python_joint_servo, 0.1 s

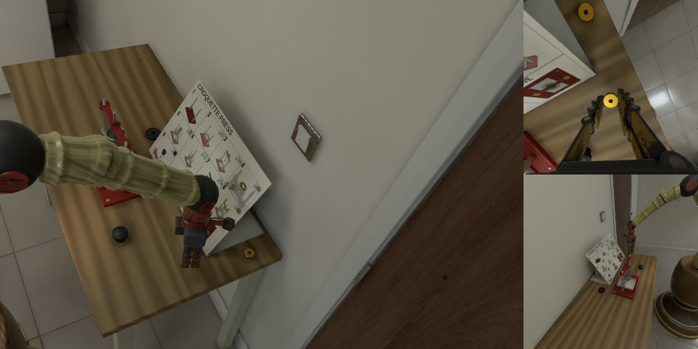R joints 12 16 28 86 0 49 -158, 617 -121 842, 1 -1 -100, -55 -83 0, 28. Torso joints 82. Base. Camera 203 -582 1944, 52 40 -75, 77 -61 20
arm.servo_j([0.203, 0.286, 0.491, 1.496, -0.005, 0.855, -2.755])
arm.gripper.move(0.028)
torso.move(0.082)
base.move(0.000, 0.000, 0.000)

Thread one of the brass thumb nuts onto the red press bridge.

arm.servo_j([0.154, 0.240, 0.462, 1.507, 0.004, 0.927, -2.734])
arm.gripper.move(0.018)
